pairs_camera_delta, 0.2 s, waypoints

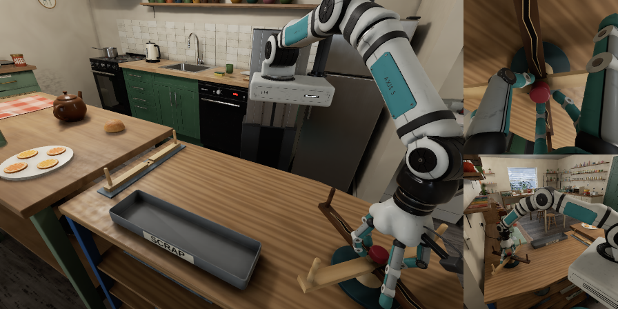R 326 220 474, -4 85 52, -69 -40 60, 46, tips 0 -31 146, 113 -37 129, 18 25 146, -18 25 147, -113 -36 129. Camera 510, 4 -85 -52

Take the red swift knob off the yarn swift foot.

position x=+1 y=+0 z=+1 rotation rx=-0.7 ry=+15.8 rz=+9.6 grip=-15 thumb thumb_x=+0 thumb_y=+6 thumb_z=+0 index index_x=+0 index_y=+0 index_z=+0 middle middle_x=-5 middle_y=-8 middle_z=+0 ring ring_x=+4 ring_y=-5 ring_z=+0 little little_x=+0 little_y=-1 little_z=+0
